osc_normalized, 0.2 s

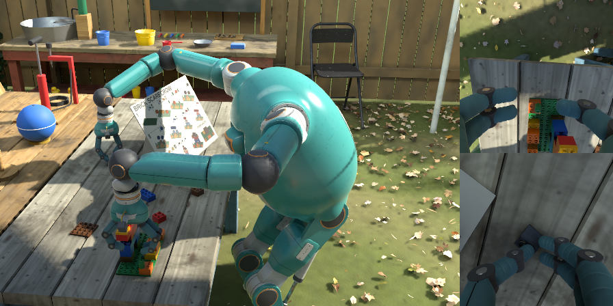R 557 -370 39, 0 1 -100, 100 7 0, 5, tips 0 -12 146, 12 11 146, -12 11 147. L 518 402 140, -1 0 -100, 94 -33 -1, 42, tips 0 31 129, 12 -29 131, -12 -29 131. Base. Camera 542 1441 887, -22 -87 -43, -97 25 0

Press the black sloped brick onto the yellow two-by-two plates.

[0.000, 0.000, 0.000, 0.000, 0.000, 0.000, 0.91, 0.000, 0.000, 0.000, 0.000, 0.000, 0.000, 0.000, 0.000, 0.000, 0.000, 0.000, 0.000, 0.000, 0.000, 0.000, 0.32, 0.000, 0.000, 0.000, 0.000, 0.000, 0.000, 0.000, 0.000, 0.000, 0.000, 0.000, 0.000]
